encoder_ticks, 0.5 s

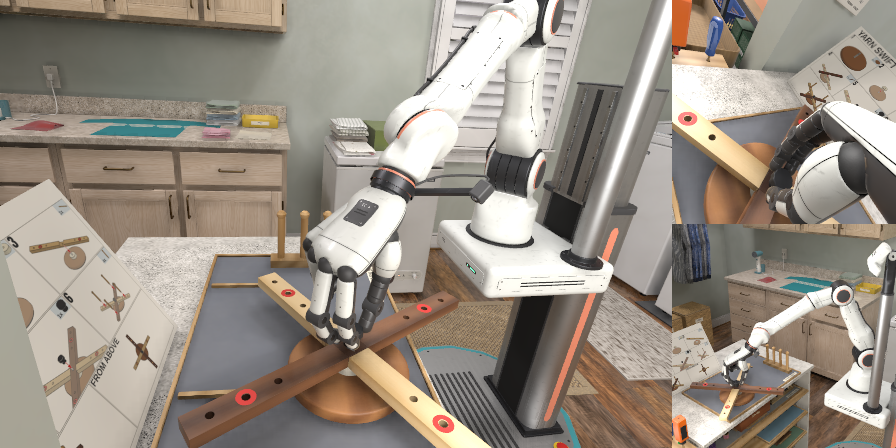R joints -40 18 104 -13 24 5, 549 431 98, -1 1 -100, 82 58 0, 22, tips 21 44 176, 34 84 178, 10 90 178, -14 59 81, -31 59 73. Torso joints 483. Camera 672 878 448, -17 -91 -39, -98 16 6
1590,2254,3234,1897,2322,2106,22,21,44,176,34,84,178,10,90,178,-14,59,81,-31,59,73,483

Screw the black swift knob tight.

1522,2267,3215,1490,2472,2654,7,25,73,166,31,67,172,8,73,171,-15,60,80,-30,59,73,483
